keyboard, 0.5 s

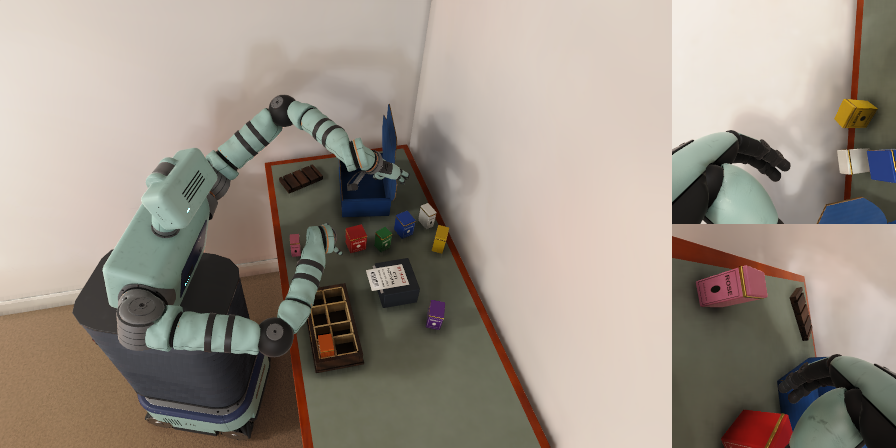R -7 1091 882, 48 86 18, -36 0 93, 70, tips 13 -2 104, 20 81 105, 5 81 105. L 155 910 978, 9 82 56, -99 0 15, 65, tips 13 -1 105, 20 -78 106, 5 -78 106. Base. Camera 1956, 0 75 66, 100 0 0

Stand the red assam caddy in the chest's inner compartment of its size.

R> x1 B 35 66 0.0
